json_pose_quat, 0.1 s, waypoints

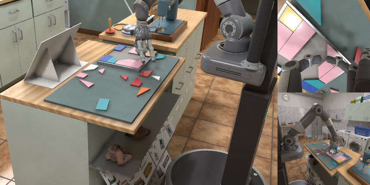R 570 -49 59, -3 3 -100, -75 66 4, 12, tips 0 -18 158, 30 121 160, 0 17 160, -30 124 158. Base. Camera -215 1496 756, 40 -78 -48, -88 -48 5
{"arm": {"position": [0.570, -0.049, 0.059], "rotation": [0.009, 0.413, -0.910, -0.020], "gripper": 0.012, "thumb": [0.000, -0.018, 0.158], "index": [0.030, 0.121, 0.160], "middle": [0.000, 0.017, 0.160], "ring": [-0.030, 0.124, 0.158]}, "base": [0.000, 0.000, 0.000]}

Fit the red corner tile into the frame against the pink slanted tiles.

{"arm": {"position": [0.553, 0.069, 0.070], "rotation": [0.001, 0.066, -0.998, -0.021], "gripper": 0.030, "thumb": [0.000, -0.028, 0.158], "index": [0.030, 0.125, 0.156], "middle": [0.000, 0.026, 0.160], "ring": [-0.030, 0.125, 0.157]}}
